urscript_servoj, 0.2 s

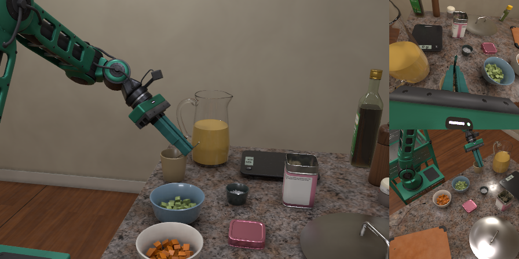R joints -77 20 5 108 64 31 47, 617 387 95, 73 -14 -67, -19 -98 0, 7. Camera 786 -543 491, -15 93 -34, 99 16 1
servoj([-1.3457, 0.3518, 0.0801, 1.8835, 1.1118, 0.5495, 0.8152])
rq_move(242)

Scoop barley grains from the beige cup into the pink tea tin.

servoj([-1.2775, 0.3244, 0.0817, 1.8431, 1.0117, 0.6374, 0.7711])
rq_move(255)
